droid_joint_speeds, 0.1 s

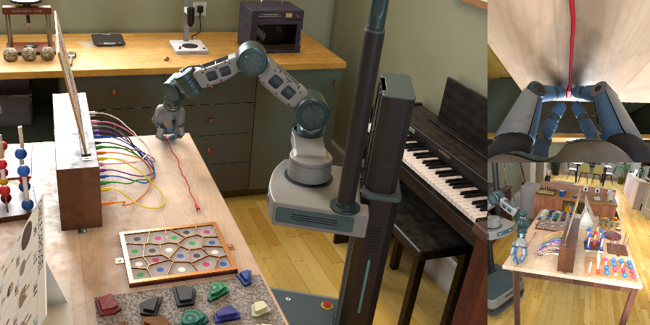R joints 82 -94 44 80 37 40 -1, 599 -221 25, 24 -42 -88, 92 -19 34, 22, tips 0 -20 157, 21 0 157, 0 20 157, -21 0 157. Torso joints 552. Base. Camera 37 1670 925, 12 -88 -45, -98 -17 7

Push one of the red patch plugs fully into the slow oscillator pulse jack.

[0.00, 0.01, 0.00, 0.00, 0.00, 0.00, 0.00, 0.88, 0.000, 0.027, -0.004, -0.027, 0.000, -0.001, 0.000, -0.026, 0.000, 0.021, 0.000, 0.000, 0.000, 0.000, 0.000, 0.00]
